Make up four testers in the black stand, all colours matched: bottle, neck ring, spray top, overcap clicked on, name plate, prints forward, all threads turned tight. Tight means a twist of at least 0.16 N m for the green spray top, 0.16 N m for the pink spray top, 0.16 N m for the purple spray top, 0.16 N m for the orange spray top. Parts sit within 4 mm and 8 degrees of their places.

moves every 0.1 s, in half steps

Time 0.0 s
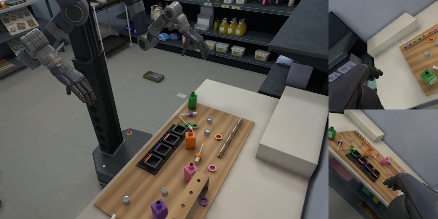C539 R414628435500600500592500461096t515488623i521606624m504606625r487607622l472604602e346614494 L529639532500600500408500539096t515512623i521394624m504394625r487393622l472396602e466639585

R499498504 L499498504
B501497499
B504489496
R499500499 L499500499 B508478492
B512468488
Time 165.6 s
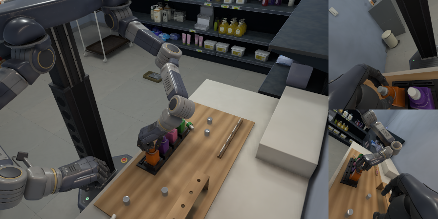C539 R448643351527594521575466557025t515519625i515574626m506544574r490540566l478539559e355606368 L480671406499600499600501496018t520470624i524435625m506438624r490457556l478458551e498612477

Lt500501500i500499500m500499500
Lt500502500i500498500m500497500
Lt499503500i500497500m500497500
hold
L500498503500496500500t499504500i500496500m500495500r500500501l500500501
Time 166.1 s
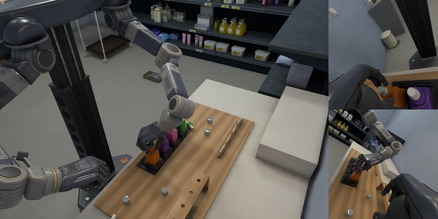C539 R448643351527594521575466557025t515519625i515574626m506544574r490540566l478539559e355606368 L480671406500600499600500496024t521473624i524432625m506435624r490457556l478458551e498612477

L499498504500476500500t497504500i500498500m500495501r500501502l501502503
L500500506501452499500t496503500m500495501r500502506l501503504
L500500506500426500500t496502500r500501504l500501504e535532575
L499500504499406499500l500500503
L497498506499400499500r500500502l500500503
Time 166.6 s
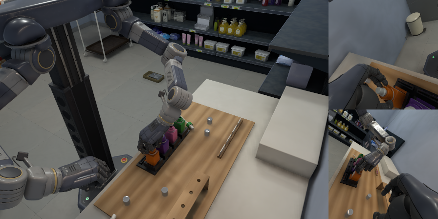C539 R448643351527594521575466557025t515519625i515574626m506544574r490540566l478539559e355606368 L480671407501600500592499539033t516477624i524429625m506429625r490459561l478460556e504619493

L497498503499402501500
L496498501499408501500t499500500r500500502e494540557
L496498501499412501500m501500500r500501503l501501502
L497498500499422501500t499498500i500501500m501501500
L499498501500438500500t500490499i499505499m500505499r500501500l501500499
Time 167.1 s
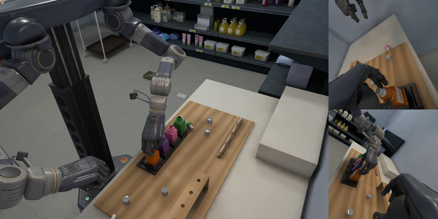C539 R448643351527594521575466557025t515519625i515574626m506544574r490540566l478539559e355606368 L479671407500600500522500598033t515477624i524429625m506429625r490460565l479461559e503629507

L501498501499460499500t500493500i500508500m500508500r500500501l500499500
L500500503499482499500t500498500i500502500m500502500
L500500503t501488497i499505499m500506498r500499499l500500499
Lt503475491i498510496m499510495r500500497l500500497
Lt503472489i498513496m499513495l501500497
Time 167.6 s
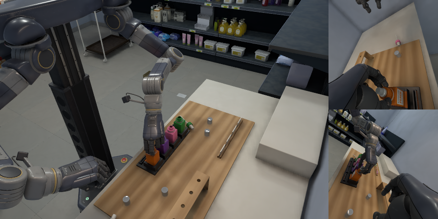C539 R448643351527594521575466557025t515519625i515574626m506544574r490540566l478539559e355606368 L479671406501600500503500600020t515469623i523435625m506434625r490459564l479461558e501631508

Lt503472489i498515495m499515494r500500497l501499498
L500498503500514500500r500500497l501499498
L500500503500534500500t501481494i499510498m500511496l500500498
L501500504500556500500t501482494i499508498r500500497l500500498
L501500504503576500500t500480493i499509498l500500498
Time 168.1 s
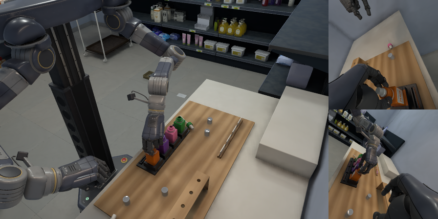C539 R448643351527594521575466557025t515519625i515574626m506544574r490540566l478539559e355606368 L479671407501600500528500596018t519469624i523436625m505435624r490460560l479460554e503628507

L500500503500580500500t498475490i498512496m500512495r500499497l500499498
L497498503499568501500t496473489i498515495m500512495l500499498
L496498504499548501500t493473489
L494498506500526500500t490474489i499516494r499499499l500499499
Lt488474489m501509496
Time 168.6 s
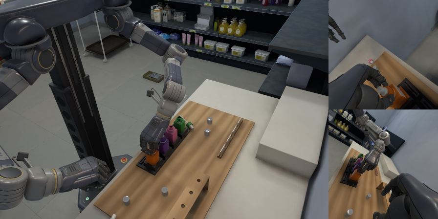C539 R448643351527594521575466557025t515519625i515574626m506544574r490540566l478539559e355606368 L480671406500600499571500571016t525468623i523435625m504439624r490459557l478459552e504623500

hold
Lt486474488r500498499
Ri500501500
Rt500494501i501507501m499500508 Lt484474488
Rt500484501i503517501m498508528
Rt500475500i505525500m498534546 Lt483474488i499516495
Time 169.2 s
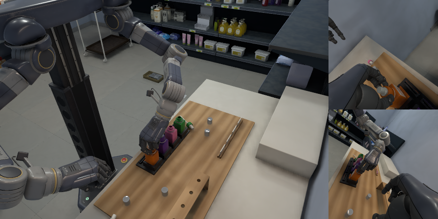C539 R448643351527594521575466557030t515516625i516579627m506543579r490540566l478539559e355606368 L479671407500600499572500570016t524468623i523434625m504438624r490457556l478458551e504624500

Rt500476498i506523497m500557540
Rt500484497i506514497m500547521
Rm502528503
Rm502513500
hold
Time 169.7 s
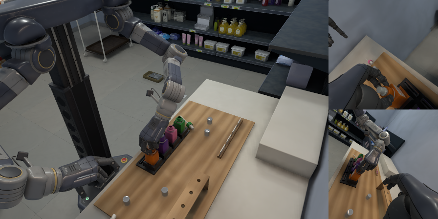C539 R448643351527594521575466557096t515489623i524605624m506602625r490540566l478539559e355606368 L479671407500600499571500570016t522468623i525435625m504438624r490457556l478458551e504624500

Rt500499500
hold
Lt494484494i498509497m502506497
Lt498497500i500502500m500501500
Lt500501500i500499500m500499500
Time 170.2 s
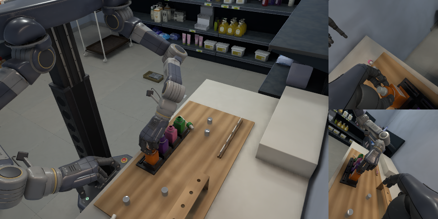C539 R448643351527594521575466557096t515488623i524606624m507606626r490540566l478539559e355606368 L479671407500600499572500570018t524469624i525434625m504438624r490457556l478458551e504624500

Lt498502500i500498500m499497500
L500498503t498503500i500497500m500496500
Lt497507500i500494500m500493500r500501501l500501501
Lt494509500i499496500m502492501r500500503l500500503
Lt494506501m502495501r500501504l500501504
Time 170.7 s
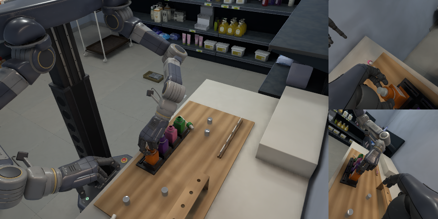C539 R448643351527594521575466557096t515488623i524606624m507606626r490540566l478539559e355606368 L479671407500600500572500569033t519477624i525428625m505429625r490457558l478459553e504623499

Lt495503501r500503505l501503504
Lr500502506l501502505
L500488503t498500500r500500503
L500464503r500499503
L506444511500498500500r500500502l500500501e516476507
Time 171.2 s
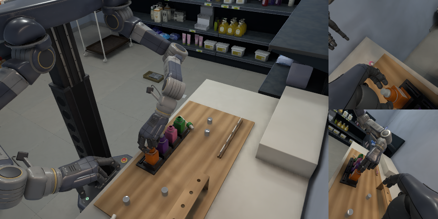C539 R448643351527594521575466557096t515488623i524606624m507606626r490540566l478539559e355606368 L479668407500600500572500569035t515479625i524428625m506428625r490459564l479461559e505622499

L520444531499494501500l500500501e521480530
R499506504497506500500t500508501i500489501m500494499 L538456555496490504500e519498560
R500522506489520500500t500513501i500483501m500488499 L555470578493486507500e514514588
R499540507480536503500t500514501i500485501m500489500 L564480594493484507500e504522603
R497556508472552505500t500510501i500487500m500487500 L566482598493484507500e492522603
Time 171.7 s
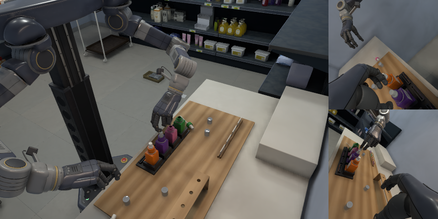C539 R448650351528596505586473544077t515500624i524589625m507595625r490540566l478539559e349609373 L493656425496600494563507577035t515479624i524428625m506428625r490459566l478461559e508623519

R499562507469556505500i500487500m500488500 L562482591493484507500e485518590
R500554506475548505500i500488500m500488500 L552486575496488504500
R501546504479540507500t500501498i500495500m500488500e480466503 L543490561496490504500
R503544503480538508500t500507499i500497500m500495500e494446483 L539492554497490506500
R501540504483532508500t500510500i500498500m500495500e509456477 L536492548497492503500
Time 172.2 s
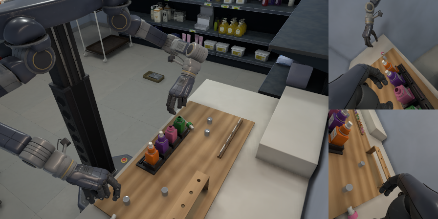C539 R448665350517595474598485509054t515508625i524576625m507578625r490540566l479539559e340603378 L505653444493599488553514583035t515479624i524428625m506428625r490459566l478461559e503627539

R503532509484526507500t500511500m500497500e510506493 L532492547497492503500
R501532507486526508500t500501500i500498500m500498500e513568516 L528492545497492503500
R501532501486528508500t500505499i500496499m500495499r500500499l500501499 L527492544497492503500
R501538499484532513500t500504500i500501500m500499500r500500501l500501500 L536490551496492501500
R504552499481540518500t500506500i500499500m500498500r500500499 L549486570494488503500e478500544
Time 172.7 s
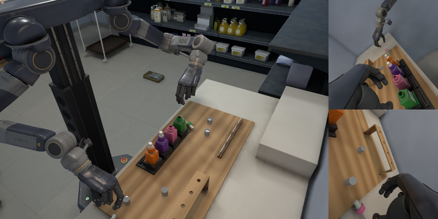C539 R448675350498591459598494483041t515517624i524573625m507574625r490540566l478539559e344620383 L514650457492598483546519587035t515479624i524428625m506428625r490459566l478461559e498629548

R504556499480542520500t500502500i500502500m500502500r500500501 L560484584493484504500e473498549
R503546500486528514500i500501500m500501500 L566484592491484506500e473498546
R500534500493512507500 L566484595491484506500e476496541
R496518499497504503500 L564482597491484503500e480492537
L564482594491484503500e486488531
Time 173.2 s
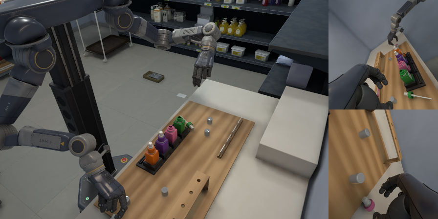C539 R448684350483587453594500466041t515519624i524575625m507575625r490540566l478539559e354636390 L532646483492596473531528591035t515479624i524428625m506428625r490459566l478461559e490628561

L563482590491482503500e491486525
L556484582493484501500e497484520
L543488564496488501500
L528492543497492503500
L513496518
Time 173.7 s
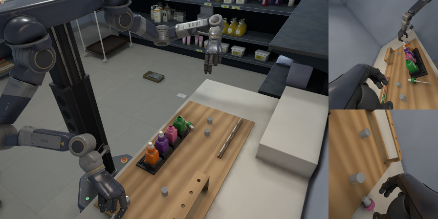C539 R448684350483587453594500466041t515519624i524575625m507575625r490540566l478539559e354636390 L544643501493594466519534592035t515479624i524428625m506428625r490459566l478461559e488625566

L501498504
hold
hold
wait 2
L497498497
hold
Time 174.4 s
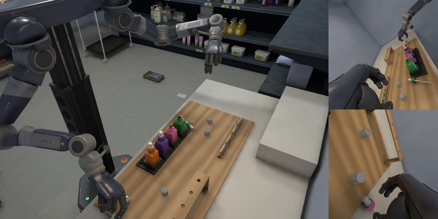C539 R448684350483587453594500466041t515519624i524575625m507575625r490540566l478539559e354636390 L544643500493594467519534592035t515479624i524428625m506428625r490459566l478461559e489625566

hold
hold
R494522494
R493546487500498500500
R492550486
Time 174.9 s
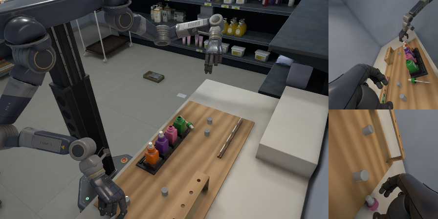C539 R447689348483587453594500467041t515519624i524575625m507575625r490540566l478539559e354637391 L544643500493594467520534592035t515479624i524428625m506428625r490459566l478461559e489625566

R493544487t500504500i500497500m500496500
R496526496t500505500i500496500
Ri500496500m500496500
R499500501t500504500i500496500m500496500
Rt500504500i500496500m500496500
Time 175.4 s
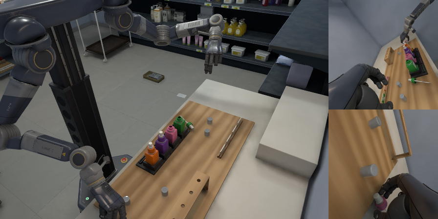C539 R447695347484587453594500467032t515523624i523570625m507570625r490540566l478539559e354638393 L544643500493594467520534592035t515479624i524428625m506428625r490459566l478461559e489625566

Rt500504500i500496500m500496500
Rt500504500i500496500m500496500
Rt500504500i500496500m500496500
Rt500499500i500496500m499500500
Rt500501500i501500500m500499500
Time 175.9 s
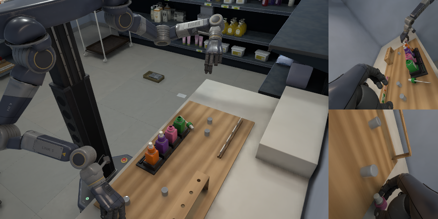C539 R447695347484587453594500467024t515526625i523566625m506566625r490540566l478539559e354638393 L544643500493594467520534592035t515479624i524428625m506428625r490459566l478461559e489625566

Rt500508498i500498499m500497499r500500499
Rt501515496i500496499m500494498r500500497l501500498
R499496501t501519495i499493498m499492497
R501472507500498500500t501517495i499492498m499491497r500500497l501501497
R506446517501498499500t501513496i499493498m500492497r500500497
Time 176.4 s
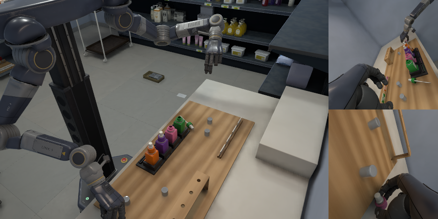C539 R447693347484587453595500468021t515529624i524566625m506566625r490540563l479540557e354638392 L544643500493594467520534592035t515479624i524428625m506428625r490459566l478461559e489625566

R514436531510492496500t501510497i499494498m500493497r500500497l501500498
R524434547521486493500r500500497l500500498
R536434562533478490500t501512497r500500497l500500498
R546438575541472490500t501514496i499494499m500493498l500500498
R549440578545470492500t501516496i499493499m500492498r500501497l500501498
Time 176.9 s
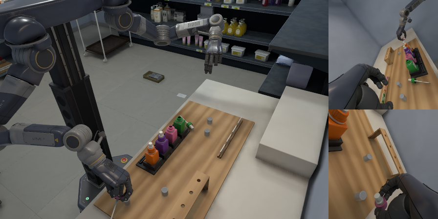C539 R455676363495596472599500483022t516528624i523565625m506565625r490540559l479540554e354628382 L544643500493594467520534592035t515479624i524428625m506428625r490459566l478461559e489625566

R550442580548468495500t501517495l500501498
R553442580548468498500i499492498m499492497l500501498
R553442580548468498500r500501499e561470454
R553442580548470500500
R555442578548470506500
